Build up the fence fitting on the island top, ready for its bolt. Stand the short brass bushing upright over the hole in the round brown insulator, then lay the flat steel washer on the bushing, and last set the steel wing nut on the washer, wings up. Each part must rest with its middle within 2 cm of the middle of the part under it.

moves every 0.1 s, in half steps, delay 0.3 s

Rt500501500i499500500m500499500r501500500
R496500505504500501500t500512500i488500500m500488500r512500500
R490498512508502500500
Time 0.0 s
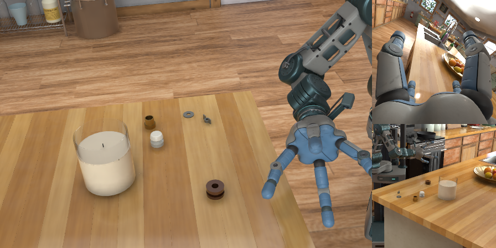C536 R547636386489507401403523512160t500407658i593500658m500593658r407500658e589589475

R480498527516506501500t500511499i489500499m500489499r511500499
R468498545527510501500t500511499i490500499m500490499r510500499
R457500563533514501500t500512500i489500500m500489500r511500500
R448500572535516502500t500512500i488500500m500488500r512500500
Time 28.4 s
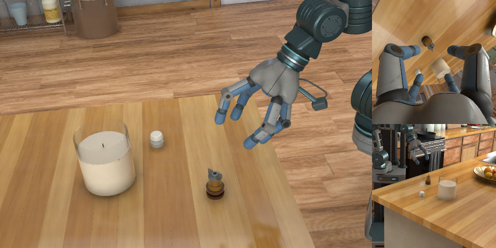C536 R519637434441579484421439490090t500446658i554500657m500554658r446500657e618585481

hold
hold
hold
hold
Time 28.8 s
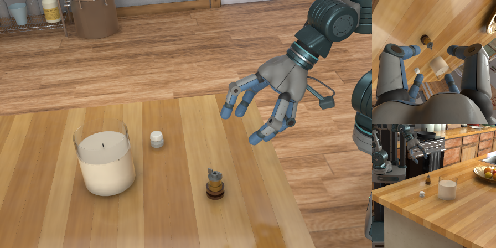C536 R520637434439578483423437490090t500446658i554500657m500554658r446500657e620586483

hold
hold
hold
hold
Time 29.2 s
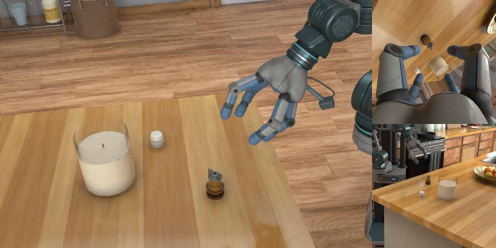C536 R520637434440578483422438490090t500446658i554500657m500554658r446500657e620586482

hold
hold
hold
hold
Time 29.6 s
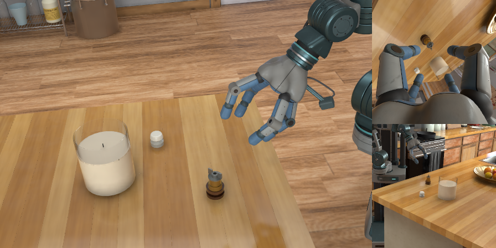C536 R520637434440578483422438490090t500446658i554500657m500554658r446500657e620586482

done
